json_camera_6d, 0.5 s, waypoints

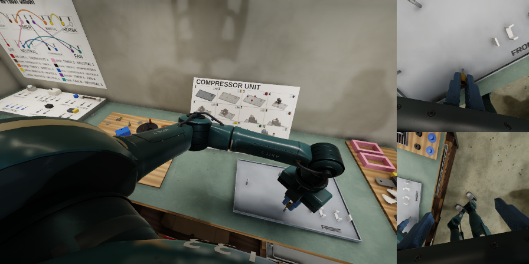R 471 232 149, 0 75 66, 26 64 -73, 110. L 276 217 500, 1 75 66, 52 56 -64, 10. Base. Head 41 41. Camera 553, 0 -75 -66
{"right": {"position": [0.471, 0.232, 0.149], "rotation": [0.967, -0.165, 0.196, 0.257, 0.636, -0.728], "gripper": 0.110}, "left": {"position": [0.276, 0.217, 0.500], "rotation": [0.854, -0.351, 0.384, 0.520, 0.564, -0.642], "gripper": 0.010}, "base": [0.000, 0.000, 0.000], "head": [0.707, 0.720]}

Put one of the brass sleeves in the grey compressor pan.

{"right": {"position": [0.472, 0.232, 0.149], "rotation": [0.966, -0.168, 0.199, 0.260, 0.635, -0.728], "gripper": 0.110}, "left": {"position": [0.276, 0.228, 0.509], "rotation": [0.854, -0.351, 0.383, 0.520, 0.564, -0.642], "gripper": 0.000}, "base": [-0.001, 0.000, 0.000], "head": [0.706, 0.720]}
